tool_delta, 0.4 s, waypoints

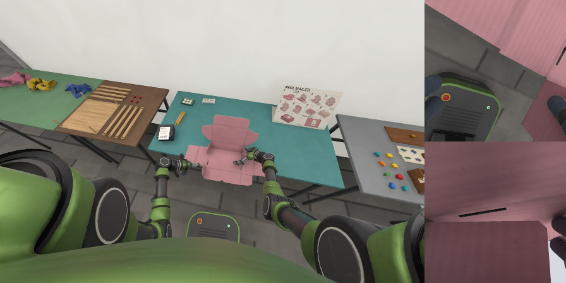R 182 927 461, -77 61 18, -26 -5 -96, 108, tips 0 -63 145, 12 62 146, -12 62 147. L -132 908 346, 32 94 14, 92 -35 20, 102, tips 0 60 145, 12 -59 147, -12 -59 146. Base. Camera 1748, 0 85 53, 100 0 0

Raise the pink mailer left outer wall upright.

R505503507504501495485t500501501i500483503m500500500 L495494503494488487500t500500500i500500500m500499500 B500500500
